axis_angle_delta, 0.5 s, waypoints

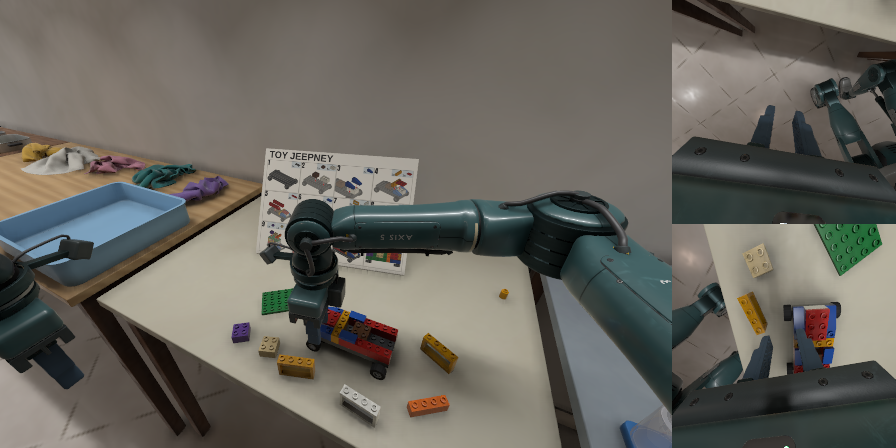R 427 -2 86, 1 -1 -100, 94 -33 1, 34. L 340 326 149, 0 0 -100, -53 -85 0, 26. Base. Camera 118 -7 491, 84 -7 -53, -8 -100 0

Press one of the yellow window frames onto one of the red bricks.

right position: -2.9 4.7 -0.5; rotation: -0.01 0.00 1.00 6.3
left position: 0.0 0.0 0.0
